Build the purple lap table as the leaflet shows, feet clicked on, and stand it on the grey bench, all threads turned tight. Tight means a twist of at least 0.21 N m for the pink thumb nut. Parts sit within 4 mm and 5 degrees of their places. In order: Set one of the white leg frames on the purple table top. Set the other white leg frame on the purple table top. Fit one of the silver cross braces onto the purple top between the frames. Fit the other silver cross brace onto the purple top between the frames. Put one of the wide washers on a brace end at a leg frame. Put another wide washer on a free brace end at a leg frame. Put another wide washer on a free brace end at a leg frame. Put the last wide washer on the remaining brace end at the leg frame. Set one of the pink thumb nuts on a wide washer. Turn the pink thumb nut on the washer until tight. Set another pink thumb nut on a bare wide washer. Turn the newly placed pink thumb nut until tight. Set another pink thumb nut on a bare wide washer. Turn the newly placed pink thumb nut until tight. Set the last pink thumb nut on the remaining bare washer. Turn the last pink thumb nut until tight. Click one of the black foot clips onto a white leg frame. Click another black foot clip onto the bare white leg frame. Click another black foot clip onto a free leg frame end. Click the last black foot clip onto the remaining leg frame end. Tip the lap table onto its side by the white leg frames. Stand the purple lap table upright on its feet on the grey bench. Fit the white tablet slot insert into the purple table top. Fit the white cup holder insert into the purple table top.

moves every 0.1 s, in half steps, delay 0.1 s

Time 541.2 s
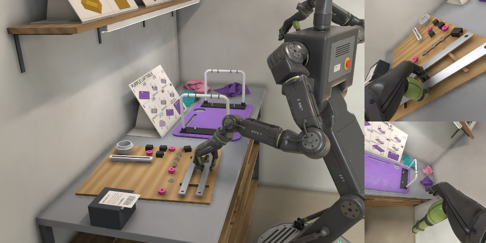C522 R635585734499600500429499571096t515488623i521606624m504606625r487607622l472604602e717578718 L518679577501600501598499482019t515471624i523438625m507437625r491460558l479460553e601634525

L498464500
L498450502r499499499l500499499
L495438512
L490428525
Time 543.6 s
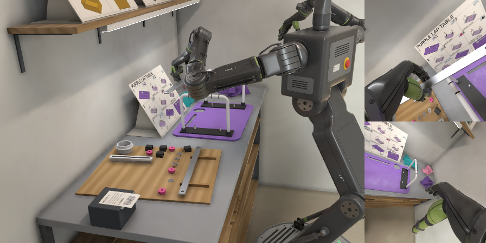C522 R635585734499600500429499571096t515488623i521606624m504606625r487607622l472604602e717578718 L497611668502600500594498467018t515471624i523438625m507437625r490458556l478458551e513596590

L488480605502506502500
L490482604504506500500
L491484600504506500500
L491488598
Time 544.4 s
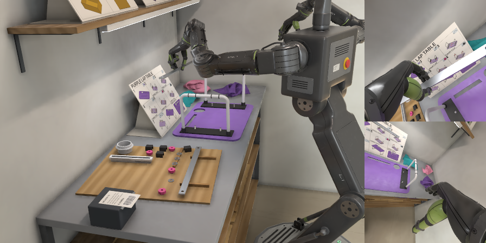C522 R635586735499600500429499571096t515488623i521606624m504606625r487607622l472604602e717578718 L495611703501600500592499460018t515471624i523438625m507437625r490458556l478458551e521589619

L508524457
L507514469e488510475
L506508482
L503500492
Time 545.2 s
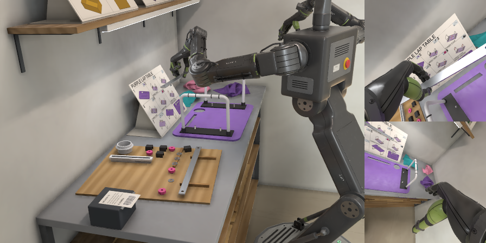C522 R635585734499600500429499571096t515488623i521606624m504606625r487607622l472604602e717578718 L496616696501600501592499460018t515471624i523438625m507437625r490458556l478458551e518594612

hold
L502496496
L503496494
hold
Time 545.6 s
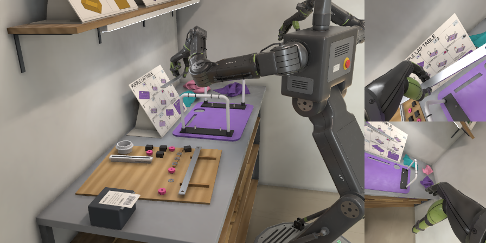C522 R635585734499600500429499571096t515488623i521606624m504606625r487607622l472604602e717578718 L496615695501600501592499460018t515471624i523438625m507437625r490458556l478458551e518594612

hold
hold
B499499500
B498493501
B495484503
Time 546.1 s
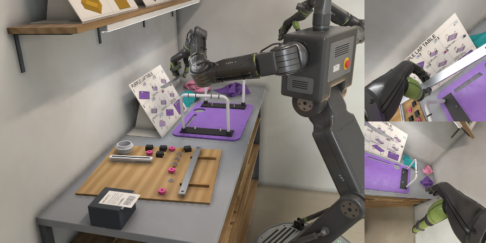C522 R635585734499600500429499571096t515488623i521606624m504606625r487607622l472604602e718578719 L496616695501600501592499460018t515471624i523438625m507437625r490458556l478458551e519594612

Lt503477492i499511497m498512495r500499499 B492474505
B489465507
B486457508
B484451509
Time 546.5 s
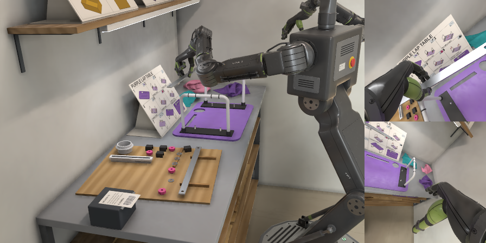C522 R644585740499600500428499569096t515488623i521606624m504606625r487607622l472604602e730578727 L506616699502600501592499461018t515471624i524437626m506437625r490457556l478458551e533594617

B484447510
B483445511
B482444511
B482444511
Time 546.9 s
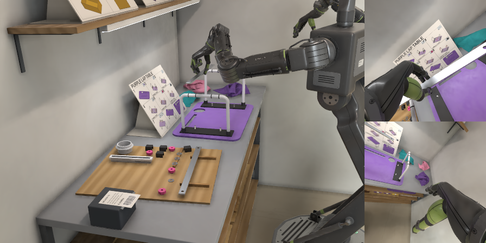C522 R663585753499600500426499567096t515488623i521606624m504606625r487607622l472604602e748578742 L526615707501600501593499464018t515471624i524437626m505437625r490457556l478458551e555594625

B484446510
B485450509
B486455508
B488462508
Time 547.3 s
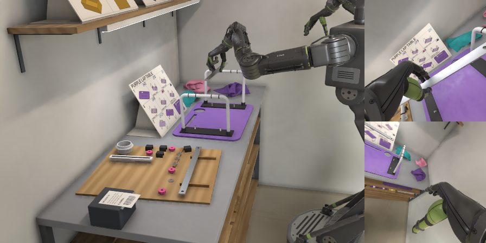C522 R681586765499600500424499565096t515488623i521606624m504606625r487607622l472604602e765578757 L545615715501600501594499467018t515471624i524437626m505437625r490457556l478458551e576594634

B490470506
L501498494500500500500 B491479503
B493488500
hold
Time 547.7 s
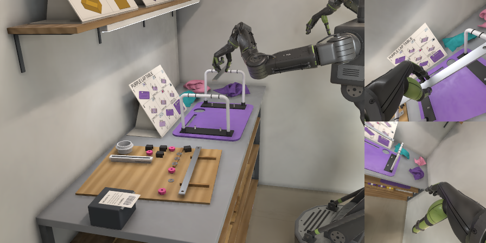C522 R682584771501600500422500563096t515488623i521606624m504606625r487607622l472604602e775574761 L550617719502600501595498469018t515471624i524437626m505437625r490457556l478458551e584594637

R548514502e483518512
R545516508502502500500e491510507 Lt502478493i498512496
R543528512498502498500e485522515
R541530512498500500500e471544527
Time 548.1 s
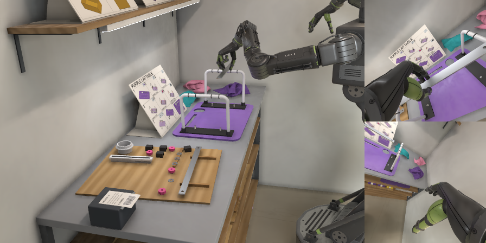C522 R685582770501600501423500564096t515488623i521606624m504606625r487607622l472604602e781567756 L554615718501600502595499469019t515471624i524437626m505437625r490457556l478458551e585593638

R541528508
R542524504500498500500
R544524502e460556542
R546522504502500498500e464554539
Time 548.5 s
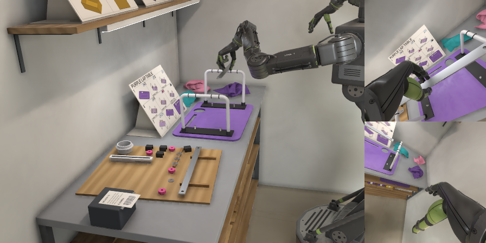C522 R686583771501600500423501564096t515488623i521606624m504606625r487607622l472604602e782566755 L554615719501600501595499469019t515471625i524437626m505437625r490457556l478458551e585593638

R544520504e462556543
R514510501498498502500e393616594 L506498499
Re397610591
R533520513500504496500e446550545 L502508502
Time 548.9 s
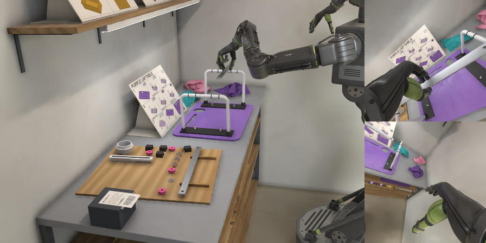C522 R684582770500600500422500563096t515488623i521606624m504606625r487607622l472604602e777572760 L554615718501600501595499469019t515471625i524437626m505438625r490457556l478458551e585593638

R545522512502504498500e476524520 L506520501
R540514506e456548536 L510534499
R539512508502504500500e445562547 L510558499
R535510511e443560549 L506574503
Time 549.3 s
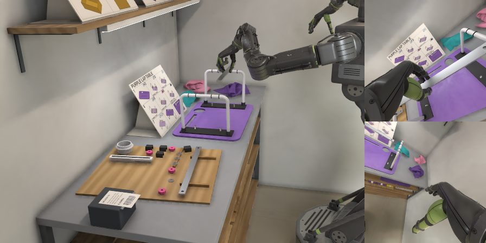C522 R686583770501600500423501563096t515488623i521606624m504606625r487607622l472604602e780568757 L554621719501600501595499469019t515471625i524437626m505438625r490457556l478458551e585597637

Re445560547 L505594507
L507602507t501478492m500511495
L510606503
L508604501
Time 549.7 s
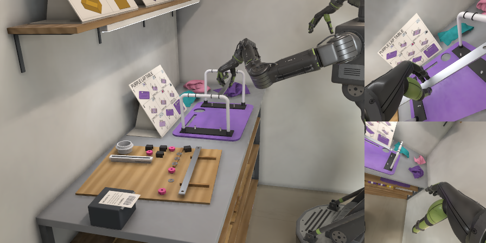C522 R685583771501600500423501564096t515488623i521606624m504606625r487607622l472604602e780568757 L554642720501600501595499469019t515471624i524437626m506437625r490457556l478458551e589607635

L508604501
L508596503
L506582503e517526510
Re446556545 L506564501e511516511
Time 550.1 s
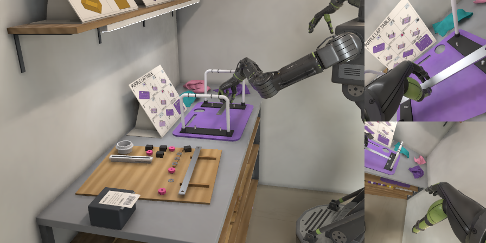C522 R686583771502600500423501564096t515488623i521606624m504606625r487607622l472604602e780569757 L555664720502600501595499469018t514471624i524438626m506437625r490457556l478458551e593616635

L506544499
L506528499
L504518498
R527512509 L504508500
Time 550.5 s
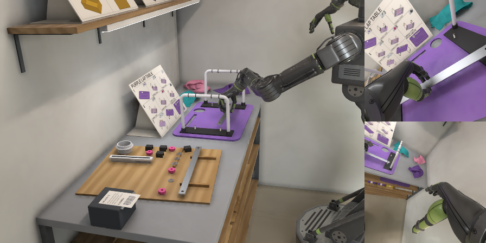C522 R687583771501600500423501564096t515488623i521606624m504606625r487607622l472604602e781569756 L555674720501600501595499469018t514471624i524438626m506437625r490457556l478458551e595619635

L506502501
hold
hold
Li498512495
hold
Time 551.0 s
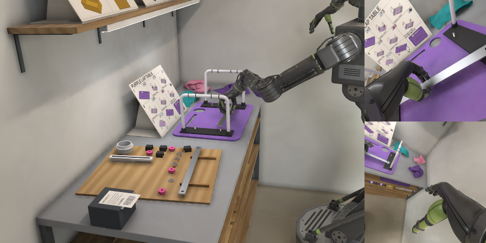C522 R687584771501600500423501564096t515488623i521606624m504606625r487607622l472604602e781569756 L555674721501600501595499469018t514471624i524438626m506437625r490457556l478458551e595619635

hold
L506500501
L508502503
hold
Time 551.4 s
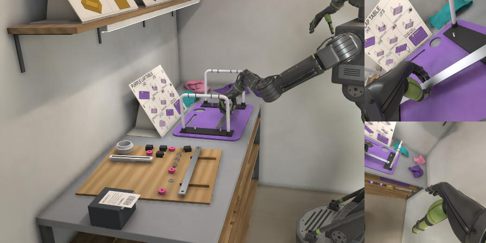C522 R687584771501600500423501564096t515488623i521606624m504606625r487607622l472604602e781569756 L555675721501600501595499469018t513471624i524439625m506438625r490457556l478458551e595619636

Lt504477493i498511497
R527510509
hold
hold
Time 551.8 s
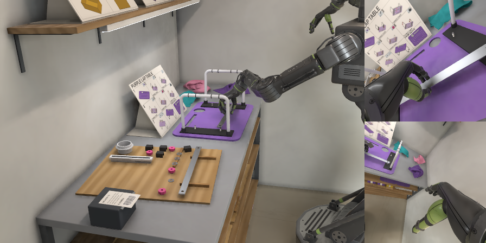C522 R687584771502600500423501564096t515488623i521606624m504606625r487607622l472604602e781569756 L555675721501600501595499469019t515471624i523438625m506438625r490457556l478458551e595619636

L504498498500498500500
L504498496
L504498496500496500500
hold
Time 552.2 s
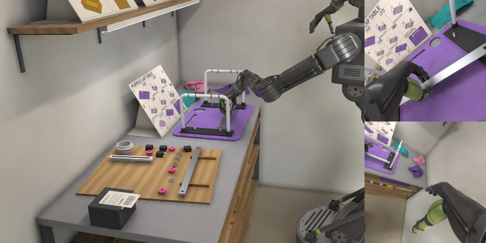C522 R687584771501600500423501564096t515488623i521606624m504606625r487607622l472604602e781569756 L555675721501600502596499471019t515471624i523438626m506438625r490457556l478458551e595619636

L504500498498498500500
hold
hold
hold
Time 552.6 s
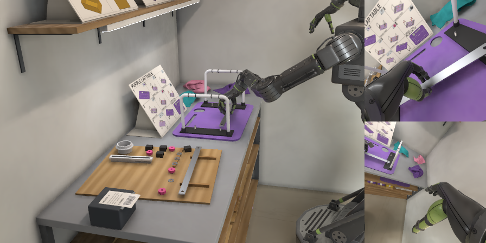C522 R687584771501600500423501564096t515488623i521606624m504606625r487607622l472604602e781569756 L555675721502600501596499472019t515471624i523438626m506438625r490457556l478458551e595619636

L504502498500502502500
L504504498500504500500
L504504498500504500500
L504504498
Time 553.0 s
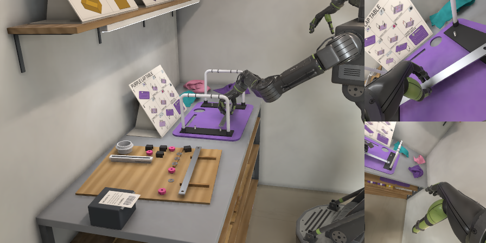C522 R687584771501600500423501564096t515488623i521606624m504606625r487607622l472604602e781569756 L555676721502600501596499471019t515471624i523438626m506438625r490457556l478458551e595619636

L504506498t501477492i498513495
L504506498
L506506499
L506506499
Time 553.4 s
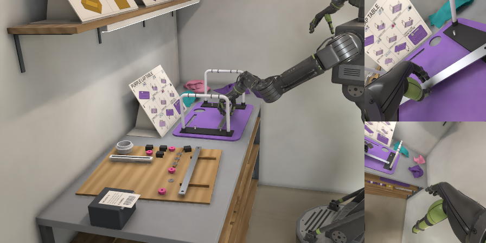C522 R687584771501600500423501564096t515488623i521606624m504606625r487607622l472604602e781569756 L555677720501600501595499470018t514471624i523438625m506438625r490457556l478458551e596620636

L506506501
hold
hold
L504498498
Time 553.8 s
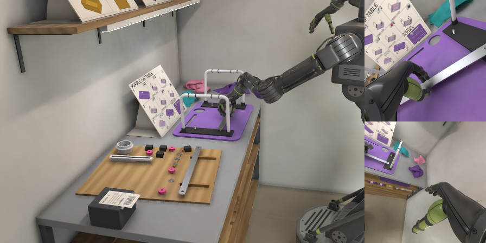C522 R687584771501600500423501564096t515488623i521606624m504606625r487607622l472604602e781569756 L555678721501600501595499470018t514471624i523438625m506438625r490457556l478458551e596620636

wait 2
L506506499
L506512499
L506512499
L504506498
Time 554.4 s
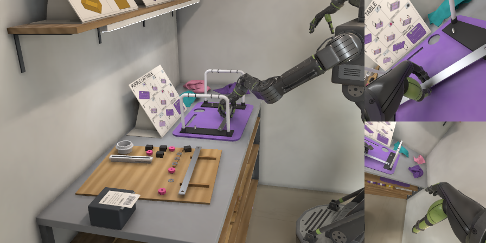C522 R687584771501600500423501564096t515488623i521606624m504606625r487607622l472604602e781569756 L555680721501600501595499470018t514471624i523438625m506438625r490457556l478458551e596621636

hold
L506500499
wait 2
Lt502483495i499509497m500508497
Lt501494499i500503499m500503499
Lt500501500i500499500m500499500
